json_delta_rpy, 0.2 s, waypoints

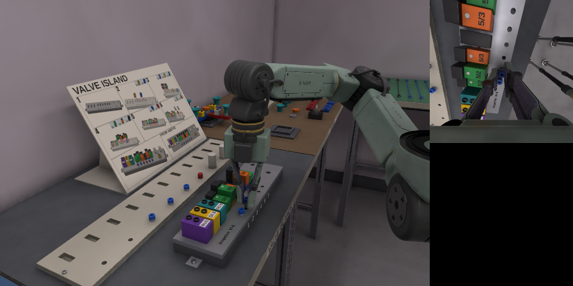R 546 -9 64, 0 0 -100, -98 -18 0, 11. Base. Camera 333 535 425, 43 -82 -38, -89 -46 -2

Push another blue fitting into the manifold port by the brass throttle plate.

{"arm": {"position": {"x": 0.1, "y": -0.1, "z": -8.3}, "rotation": {"roll": 0.1, "pitch": -0.3, "yaw": -0.5}, "grip": 0.00}, "base": {"forward": -0.1, "left": -0.3, "turn_left": 0.0}}
